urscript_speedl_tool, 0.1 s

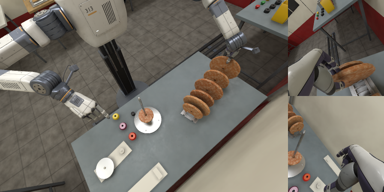R -276 509 205, 12 99 -7, 86 -14 -49, 60, tips 15 -5 124, 15 98 125, 6 43 74, -10 41 66, -21 39 59. L 464 713 613, -3 100 -3, -64 -4 -77, 19, tips 15 -14 124, 20 -48 121, 4 -48 120, -10 -38 59, -21 -38 54. Base. Camera 1634, -13 87 47, 99 15 0

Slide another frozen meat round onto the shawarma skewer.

speedl(in_tool([0.000, 0.000, 0.000, 0.00, 0.00, 0.00]), a=5) # right
rq_move(95) # right
set_thumb([0.000, 0.000, 0.000]) # right
set_index([0.000, 0.000, 0.000]) # right
set_middle([0.000, 0.000, 0.000]) # right
set_ring([0.000, 0.000, 0.000]) # right
set_little([0.000, 0.000, 0.000]) # right
speedl(in_tool([0.003, 0.005, -0.090, 0.00, 0.01, -0.04]), a=5) # left
rq_move(206) # left
set_thumb([0.000, 0.000, 0.000]) # left
set_index([0.000, 0.000, 0.000]) # left
set_middle([0.000, 0.000, 0.000]) # left
set_ring([0.000, 0.000, 0.000]) # left
set_little([0.000, 0.000, 0.000]) # left
set_base([0.000, 0.000, 0.00])
